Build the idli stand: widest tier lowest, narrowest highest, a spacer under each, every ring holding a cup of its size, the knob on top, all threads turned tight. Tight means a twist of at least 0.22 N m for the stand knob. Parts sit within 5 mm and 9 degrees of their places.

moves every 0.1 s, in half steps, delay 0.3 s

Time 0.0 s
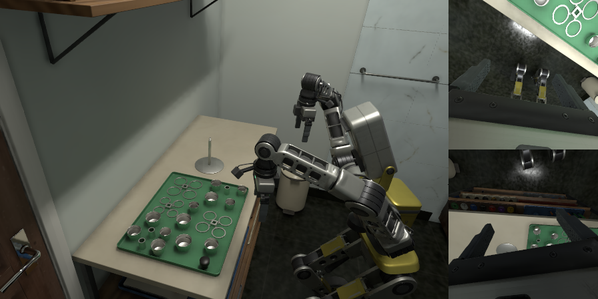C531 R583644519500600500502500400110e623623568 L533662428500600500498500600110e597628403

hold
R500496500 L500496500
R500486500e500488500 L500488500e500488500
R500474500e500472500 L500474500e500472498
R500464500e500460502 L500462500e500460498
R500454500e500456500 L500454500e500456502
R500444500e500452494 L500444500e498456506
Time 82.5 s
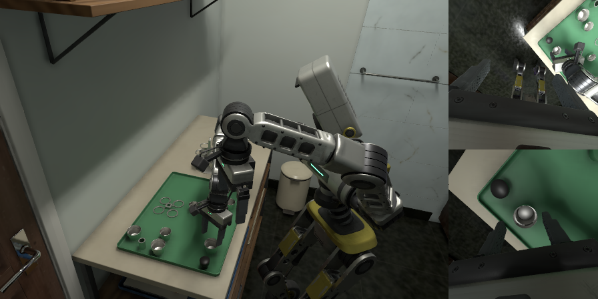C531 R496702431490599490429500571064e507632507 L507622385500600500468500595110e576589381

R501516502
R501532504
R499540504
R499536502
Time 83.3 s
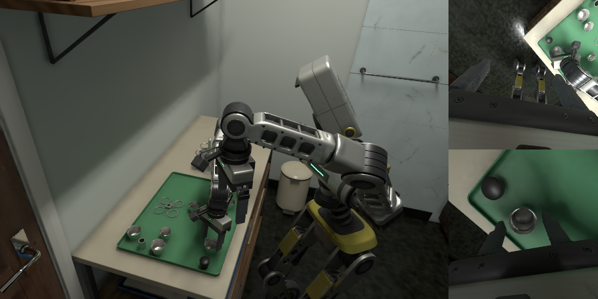C531 R496711432490599490429500571064e507636507 L507622385500600500468500595110e576589381

hold
hold
R500498500500500500474
hold
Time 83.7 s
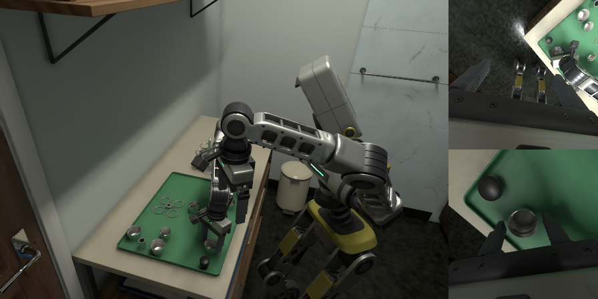C531 R496712432490599490429500571064e507637507 L507622385500600500468500595110e576589381

hold
R500500500
hold
hold
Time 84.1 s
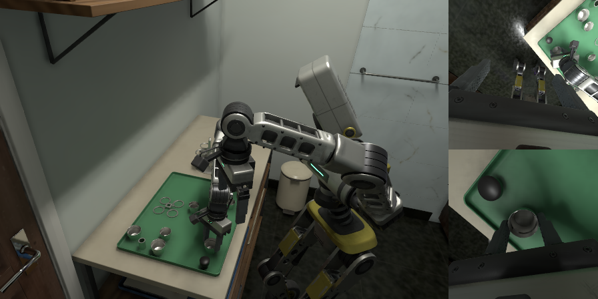C531 R496712432490599490429500571049e507637507 L507622385500600500468500595110e576589381

R500474500
R499446504e503466512
R491430527500504500500e503458534
R484432554500508500500e503460557
R474442580500512500500e505468579
R470454595500514500500e510476590
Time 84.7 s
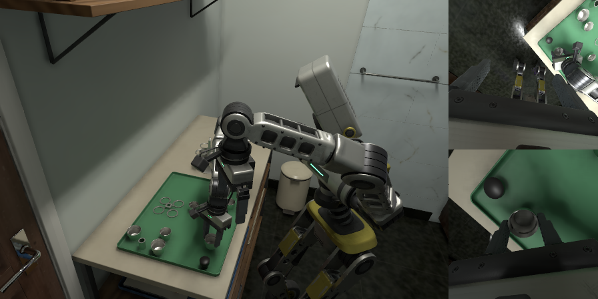C531 R496703434490599490430500572049e507632510 L508622385500600500468500595110e576589381

R470464602500514500500
R470468604501516498500
R471470605501518498500
R471472605500518500500
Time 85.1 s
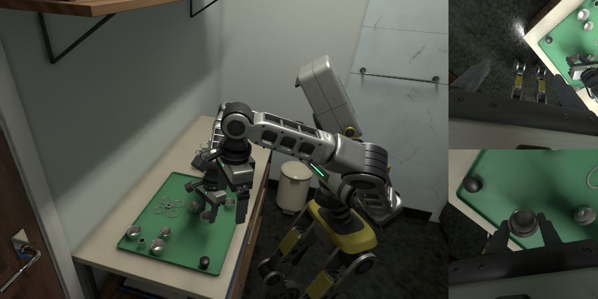C531 R490692453489599491437500578049e509626529 L507622385500600500468500595110e576589381

R471474605501518502500
R471474605502518499500e537502575
R471476607502518499500e540504570
R473478607502518499500e543506567
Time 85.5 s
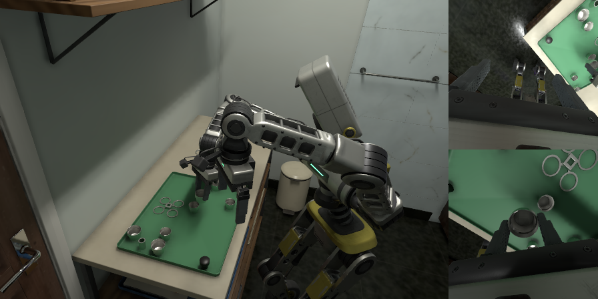C531 R484686476488599492448500586049e516627548 L508622385500600500468500595110e576589381

R476480608500518500500e544510561
R476480608500520500500
R476482610502520499500
R476482610502520499500
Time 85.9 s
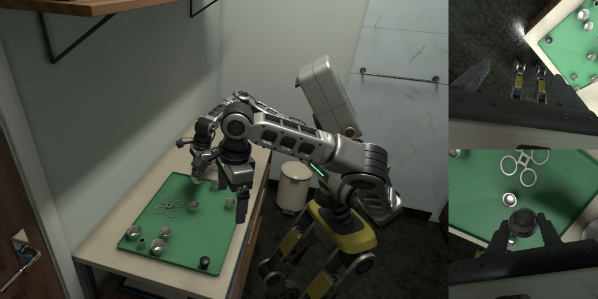C531 R478681499487599494460501592049e525628562 L507622385500600500468500595110e576589381

R480484609500518500500
R483484611500518500500
R485488612502520501500
R487492611502520501500
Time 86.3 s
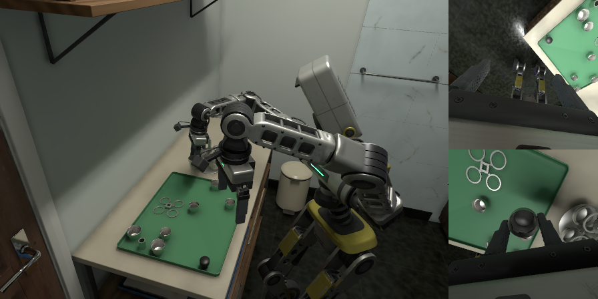C531 R473677522487599496474501596049e534632572 L507622385500600500468500595110e576589381

R491494612500518500500
R498496613500516500500
R504504611502516499500
R513512608502516499500
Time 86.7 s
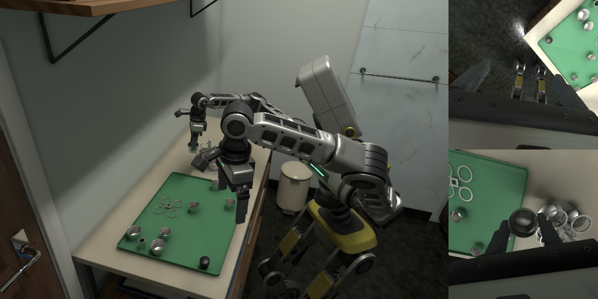C531 R471675547486599498487501599049e542637579 L507622385500600500468500595110e576589381

R530522600500516500500
R543532588500514500500
R549538559500510500500
R546534531502508499500e547536514
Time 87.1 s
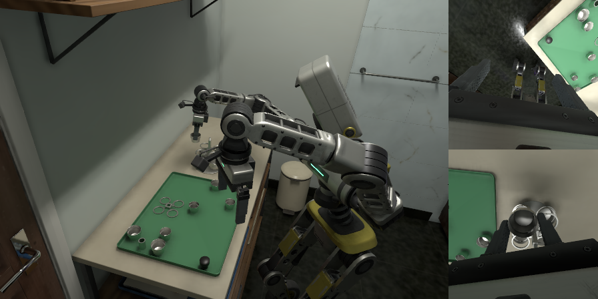C531 R474678570486599499499501600049e550642583 L507622385500600500468500595110e576589381

R528520511
hold
hold
hold
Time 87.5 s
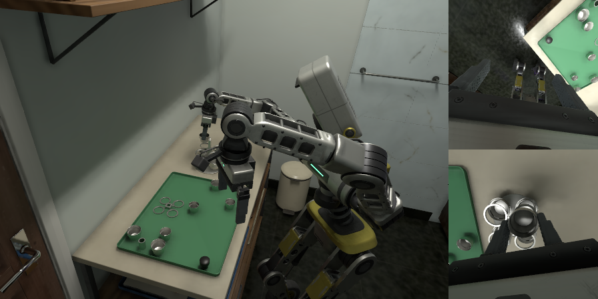C531 R483684578486599501505500600049e560649587 L508622385500600500468500595110e576589381

R500514500
R500530500
R502540499
R502540499
R500532500
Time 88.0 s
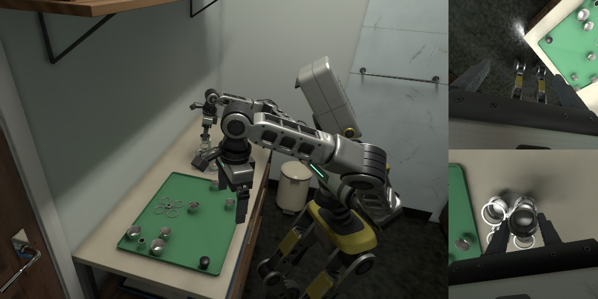C531 R483686578487599501505500600049e560649587 L508622385500600500468500595110e576589381

R500522500
R500514500
R500506500501500502510
R500500500500500500509
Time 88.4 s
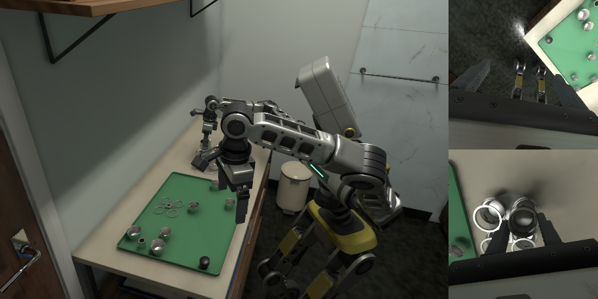C531 R483694578487599501505500600049e561649587 L508622385500600500468500595110e576589381

hold
hold
hold
hold
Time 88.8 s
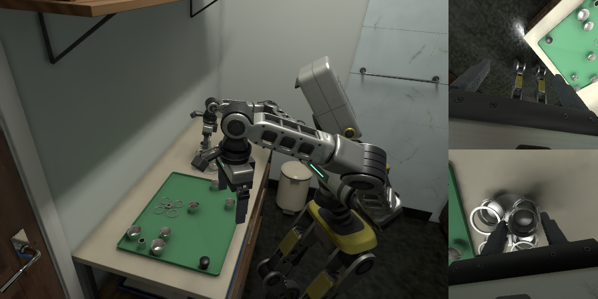C531 R483695578486599501505500600058e561650587 L508622385500600500468500595110e576589381

R500474500
R496450495
R486440473499498504500
R477448446500494506500
R466468420500490508500
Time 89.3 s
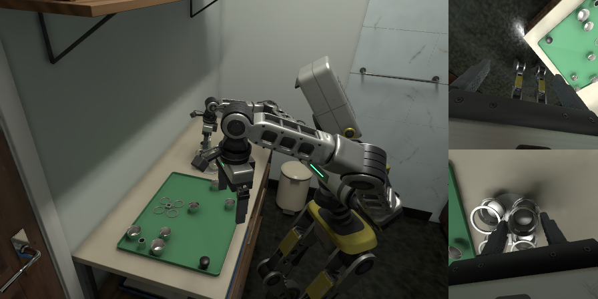C531 R483692578486599501505500600058e561649587 L507622385500600500468500595110e576589381

R457490404500488508500
R453504397500488508500
R454506394499488511500e452468476
R455508396497486513500e453464473
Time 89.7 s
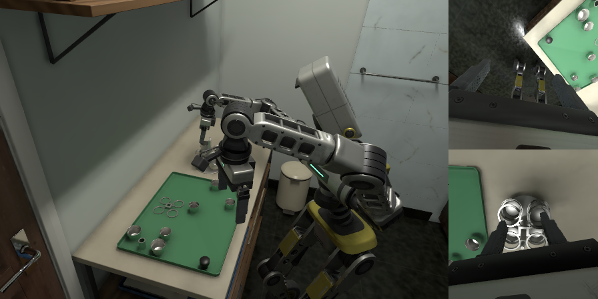C531 R477683565481598500500500600058e553645585 L508622385500600500468500595110e576589381

R455508396497486513500
R453510397497486513500
R453512397497486513503
R453512399497484513500
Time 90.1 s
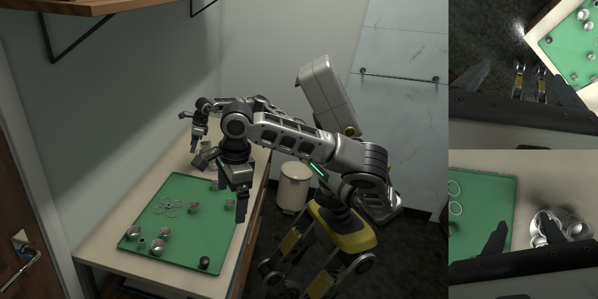C531 R467684543474597497490500600058e542638579 L508622385500600500468500595110e576588381

R455512396497484513503e447478450
R455514396497484513500
R455512396495486514500
R455514396495486514500
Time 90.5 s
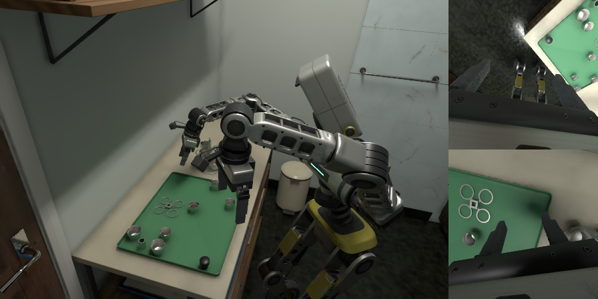C531 R457687521466594493479500598062e530633569 L508622385500600500468500595110e576588381

R455514396495484514500
R455516396495484514500
R455516396495486512500
R455516398495486512500e462506421
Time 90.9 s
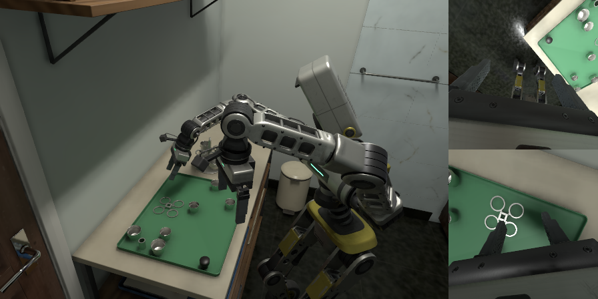C531 R448690498458590486469500595062e519632556 L508622385500600500468500595110e576589381

R455516398495486512500
R455516398495486512500
R455520398495488512500
R456522400494488510500
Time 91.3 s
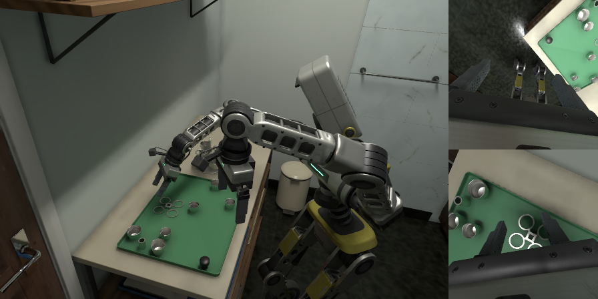C531 R438693476453586479459500591062e510634539 L507622385500600500468500595110e576589381

R458522406494488510500
R465522425496492507500
R475520447497496505500
R484512473
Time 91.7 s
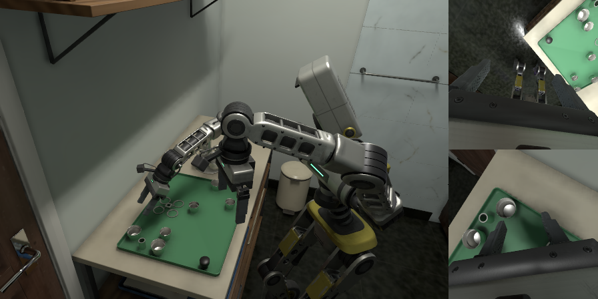C531 R429698454449581471450500587062e506641519 L507622385500600500468500595110e576589381

R494504493499498502500
hold
hold
hold
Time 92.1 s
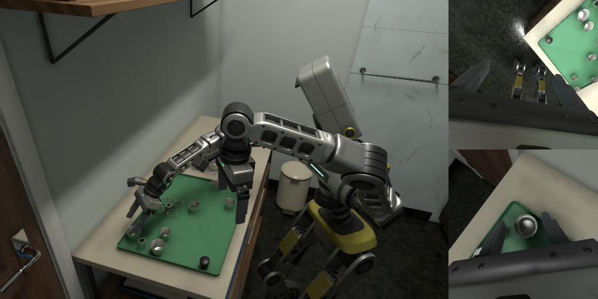C531 R424701444448579468447500585062e506645510 L507622385500600500468500595110e576589381

hold
R502516499
R504532499
R504542499
R501538502
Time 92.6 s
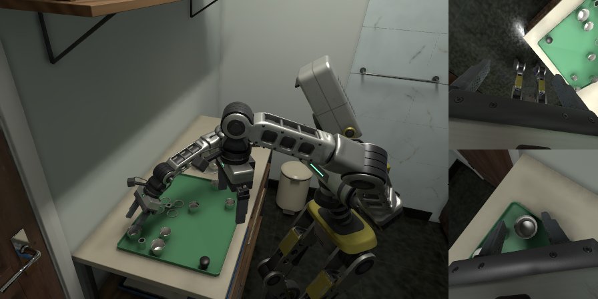C531 R424701444448579467447500585062e506645510 L508622385500600500468500595110e576589381

R500528500
R500518500
hold
R500504500
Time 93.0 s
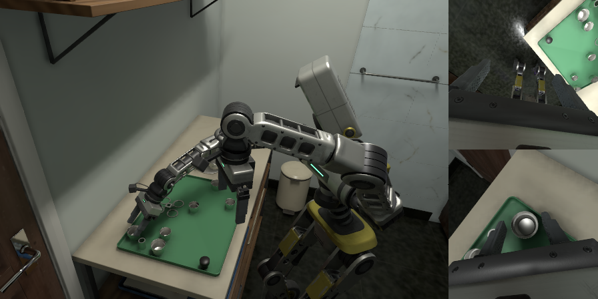C531 R425709444448579467447500585062e506650509 L507622385500600500468500595110e576589381

R500502500500500500476
hold
hold
hold
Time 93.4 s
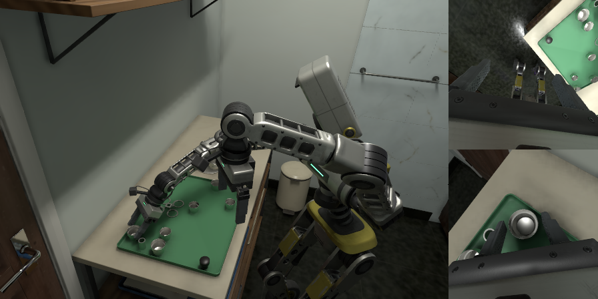C531 R425711444448579467447500585062e506650509 L508622385500600500468500595110e576589381

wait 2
R500474500
R503446503
R520428521
R539430543
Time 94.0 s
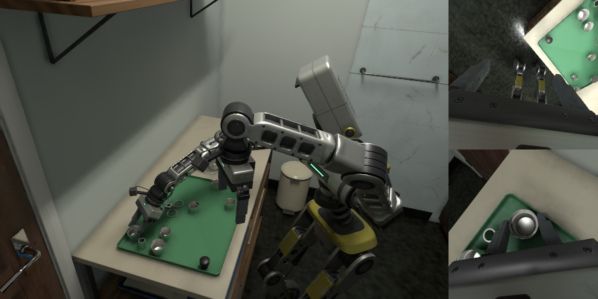C531 R425711444448579467447500585048e506649509 L507622385500600500468500595110e576589381

R555442566500498500500e510436603
R567456577499496498500e521448613
R574464581501496498500
R575468583501496498500
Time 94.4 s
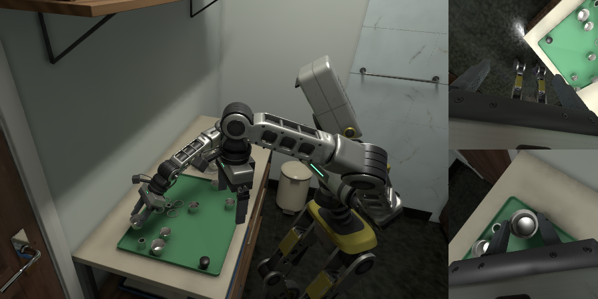C531 R430696450447578467447500585048e507637525 L507622385500600500468500595110e576589381

R573470584500496500500
R571474586500496500500
R571474586499494498500
R569476587
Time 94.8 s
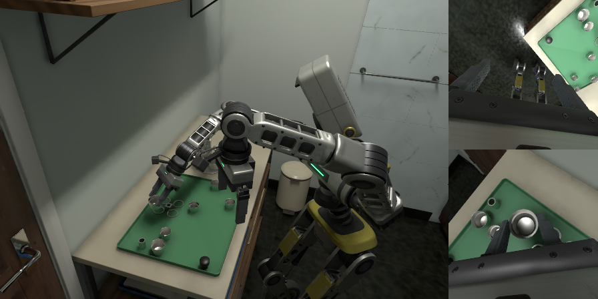C531 R446688468449579466445500583048e515632548 L507622385500600500468500595110e576588381

R570476589502496499500
R570478589502496499500
R568478589500496500500
R569480591499494498500
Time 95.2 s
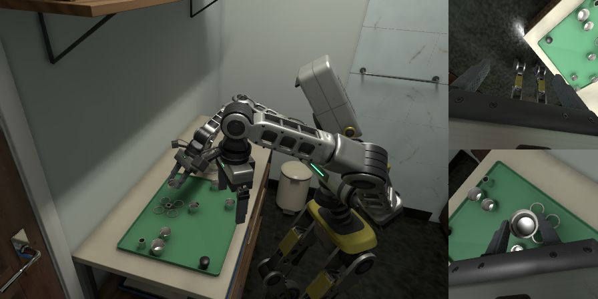C531 R461683486450578464442500582048e529634569 L507622385500600500468500595110e576588381

R567482594
R565484594500496500500
R565486594502496499500e607564535
R563486595502496499500e601568520
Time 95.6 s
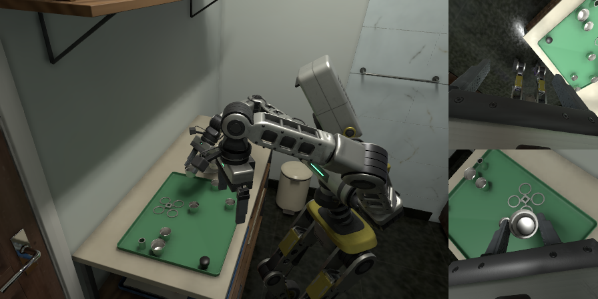C531 R475678505451579462439500580048e550643583 L507622385500600500468500595110e576588381

R560488596e596566509
R558492598499498498500e593560499
R555494603e587556493
R550498605e575546488
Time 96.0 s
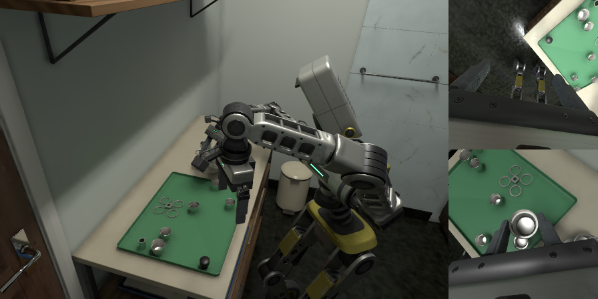C531 R489675525451578462438500578048e572656588 L507622385500600500468500595110e576589381

R542504609e565536486
R534510609e552526486
R517524607e534518489
R497534602e515510494
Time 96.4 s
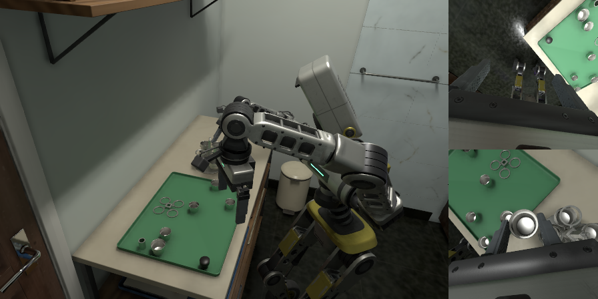C531 R500674546452579461437500578048e588667586 L508622385500600500468500595110e576589381

R480538578e496502501
R472536549
R478522525
hold
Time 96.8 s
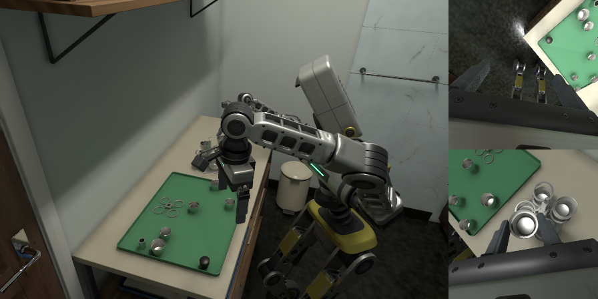C531 R502680568452579461437501578048e592669585 L508622385500600500468500595110e576589381

hold
hold
hold
R500514500
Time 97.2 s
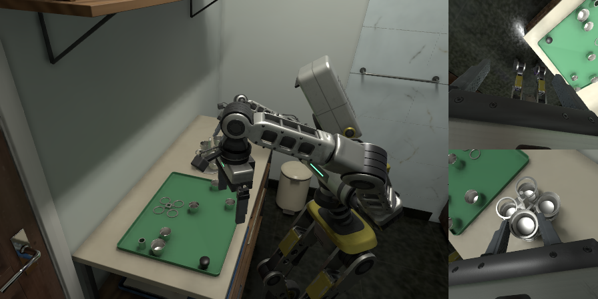C531 R499683573452579461437500578048e591668585 L508622385500600500468500595110e576589381

R500528500
R500540500
R500540500e511514493
R500534500
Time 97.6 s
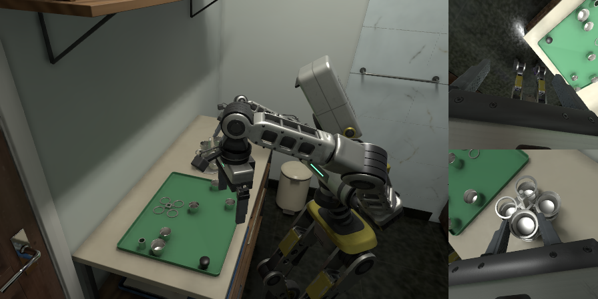C531 R499686573452579461437500578048e592669585 L508622385500600500468500595110e576589381

R500524500
hold
R501504502500500500513
hold
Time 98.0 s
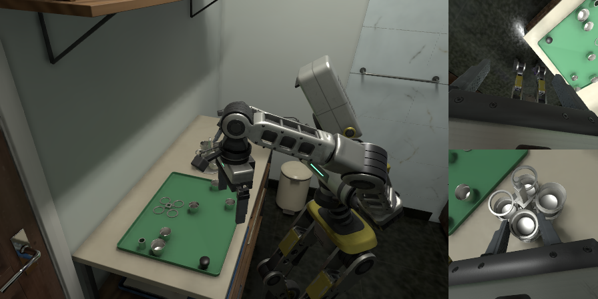C531 R499694573452579461437500578048e593671584 L507622385500600500468500595110e576589381

hold
hold
hold
hold
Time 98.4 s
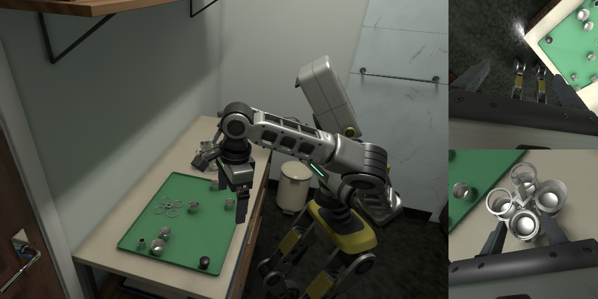C531 R499694573452579461437500578061e593671584 L507622385500600500468500595110e576589381

R510478508
R521452515
R527430509502500499500e503490503
R525420491503502497500e495488505
R506434453503504497500e486484508
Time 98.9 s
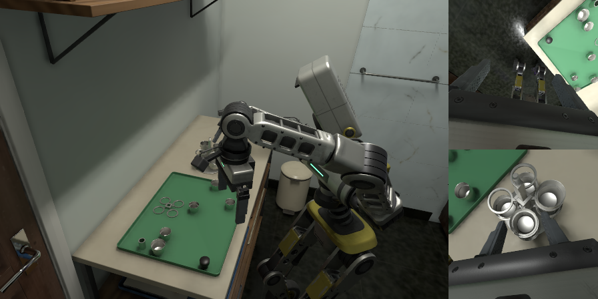C531 R501689575452579461437500578061e594670584 L507622385500600500468500595110e576589381

R485458417503506495500e474480511
R472480400503506495500e462476513
R467494395505506495500e452470513
R465502396503506495500e443466512
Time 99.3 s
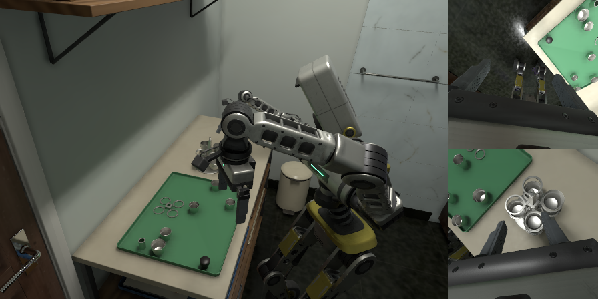C531 R502676566453581464439500580061e591667586 L508622385500600500468500595110e576589381

R463506396502506493500e430456511
R463508396502508493500e421452507
R461510397505508495500e411448500
R462512399505508495500e402446490
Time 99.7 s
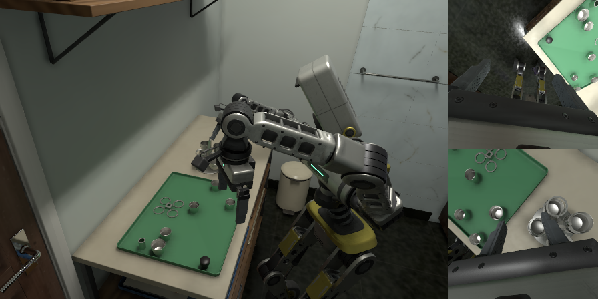C531 R495675543455584469443500582061e579659588 L508622385500600500468500595110e576589381

R462514399502508493500
R462516399502508493500
R460516399502508493500
R460520399504508493500
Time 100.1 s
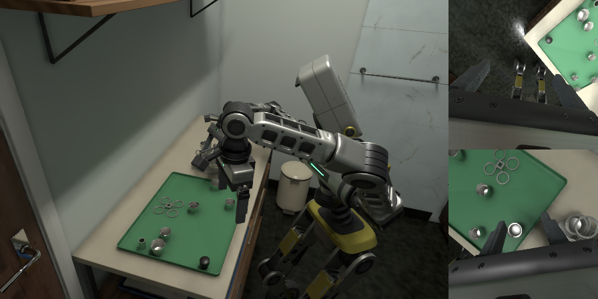C531 R487678521458587475448500585061e558647586 L508622385500600500468500595110e576588381

R460520401504508493500
R460520401502508493500
R460520399502508493500
R460520399503506495500
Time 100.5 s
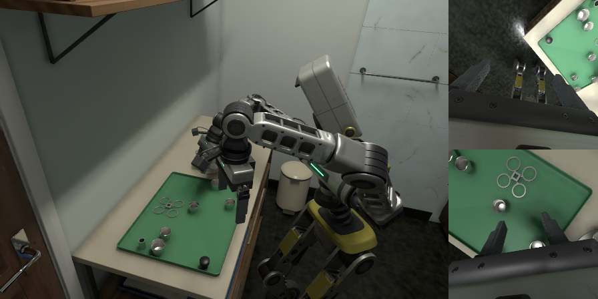C531 R478682500462590480453500588061e535635574 L507622385500600500468500595110e576588381

R460520399503506495500
R460522401502508493500e442484394
R460524401502508493500e451490389
R458522400503506495500
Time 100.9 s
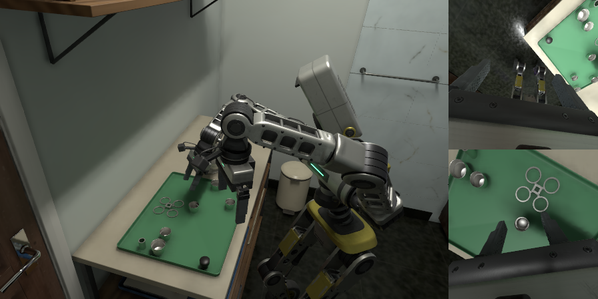C531 R470687478465592484458500591061e518630553 L507622385500600500468500595110e576588381

R460524401502506493500
R460526401502506493500
R459528403503506495500
R458528406501506496500
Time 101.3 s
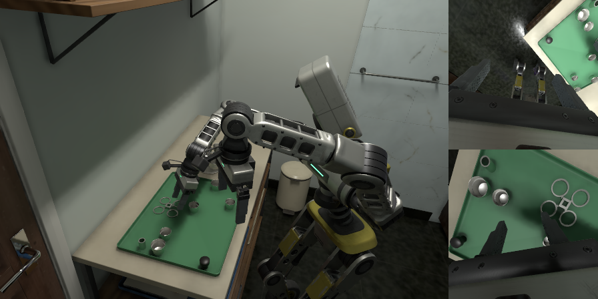C531 R461692457469594488463500593061e508630528 L507622385500600500468500595110e576589381

R459528412501506496500
R467526426501504498500
R477524446501502498500
R486514473
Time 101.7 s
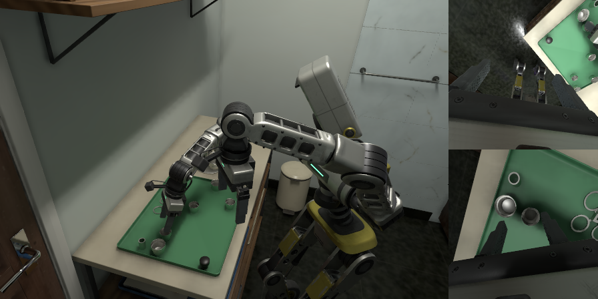C531 R453698437473596491467500595061e507638501 L507622385500600500468500595110e576589381

R493506491
hold
hold
R499516502
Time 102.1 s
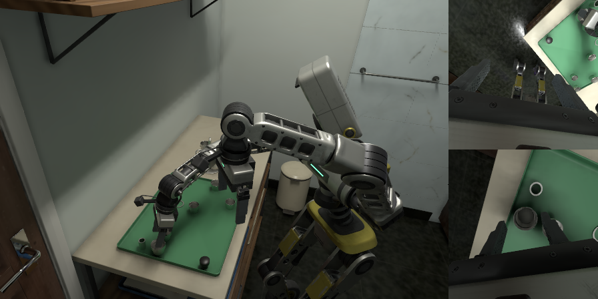C531 R450702429474596492468500595061e511642488 L507622385500600500468500595110e576589381

R499530504
R499540504
R499536502
R500528500
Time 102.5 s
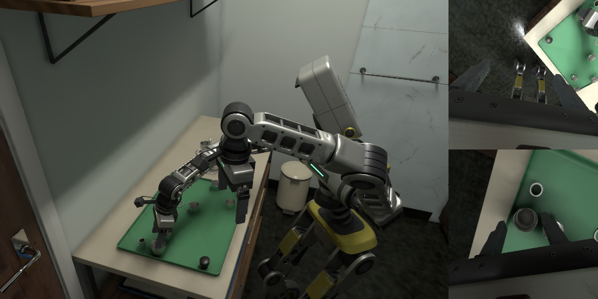C531 R450705429474596491468500595061e511644488 L508622385500600500468500595110e576589381

R500518500
R500510500
hold
hold
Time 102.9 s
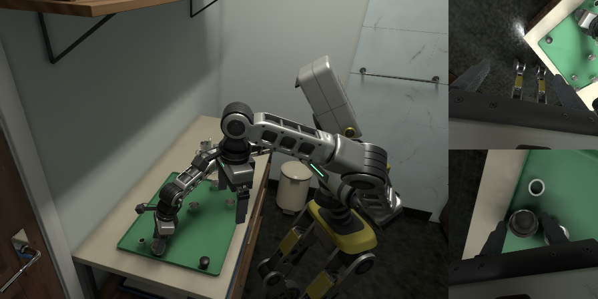C531 R449711429474596491468500595061e511647488 L507622385500600500468500595110e576589381

R500500500500500500478
hold
hold
hold
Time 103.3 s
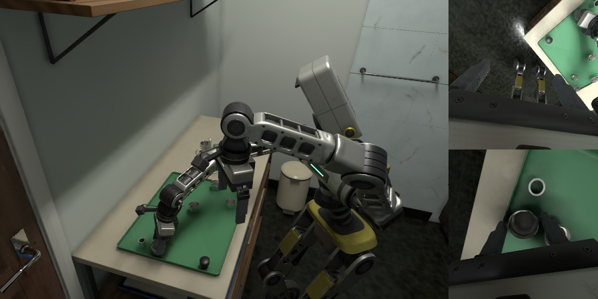C531 R449712429474596491468500595053e511648487 L508622385500600500468500595110e576589381

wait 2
R500476500
R501450502
R505426517500504500500
R514420536500506500500
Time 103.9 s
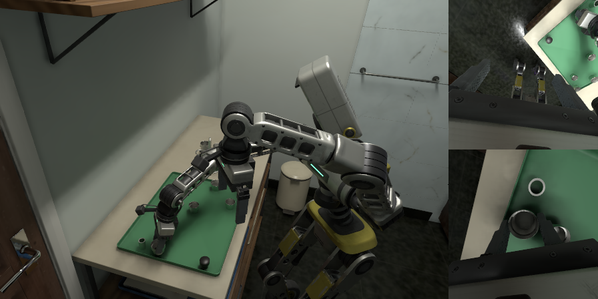C531 R449710429474596491468500595049e511647488 L507622385500600500468500595110e576589381

R522432565500510500500
R532452585500512500500
R535466596499514498500
R536472600499514498500
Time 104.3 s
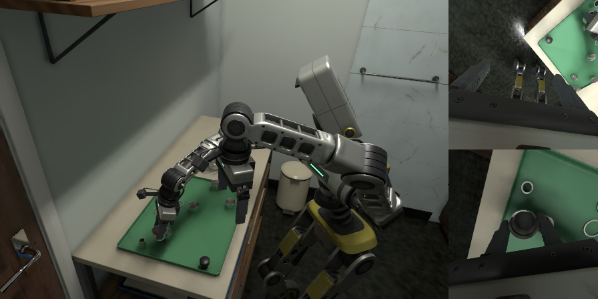C531 R452695437473596492472500596049e508636500 L508622385500600500468500595110e576589381

R536478602501514498500
R538482601502514499500e517478599
R538486601502516499500e525480597
R537488604499516498500e530488595
